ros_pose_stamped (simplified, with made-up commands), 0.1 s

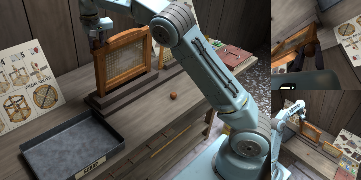R 639 160 308, -1 1 -100, 29 96 0, 28. Base. Camera -98 618 779, 58 -52 -63, -67 -74 0
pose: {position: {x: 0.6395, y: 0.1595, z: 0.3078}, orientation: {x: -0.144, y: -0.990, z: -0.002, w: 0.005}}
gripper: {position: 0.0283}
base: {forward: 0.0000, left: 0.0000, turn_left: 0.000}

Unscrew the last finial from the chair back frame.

pose: {position: {x: 0.6324, y: 0.1591, z: 0.3078}, orientation: {x: 0.095, y: -0.995, z: -0.004, w: 0.003}}
gripper: {position: 0.0001}
base: {forward: -0.0001, left: -0.0001, turn_left: 0.000}
